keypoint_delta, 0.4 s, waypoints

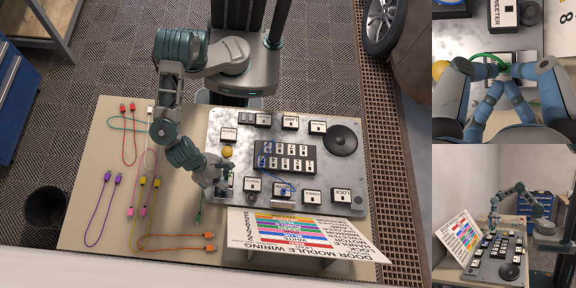R 23 1001 279, 42 91 -3, -73 32 -61, 14, tips 0 -22 157, 23 0 156, 0 11 151, -10 0 151. Base. Camera 1074, 1 93 38, 100 -1 0

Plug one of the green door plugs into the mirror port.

R537486494412530503430512520t500512495i481501491m500496497r505500497 B500500500
